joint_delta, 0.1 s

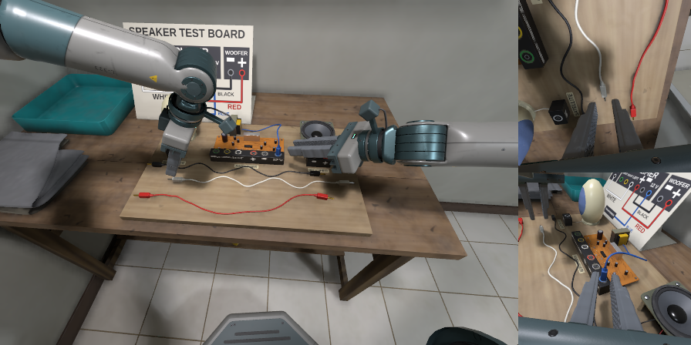R joints 94 64 -107 139 -142 29 51, 541 -120 900, 53 69 -49, 80 -60 1, 19. L joints 113 26 -114 118 -82 93 -9, 513 194 878, 4 42 -91, -100 9 0, 24. Torso joints 569. Camera 132 -5 1290, 65 -3 -76, -5 -100 0

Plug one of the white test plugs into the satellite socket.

R500500500500500500500500 L497484493495499510508500
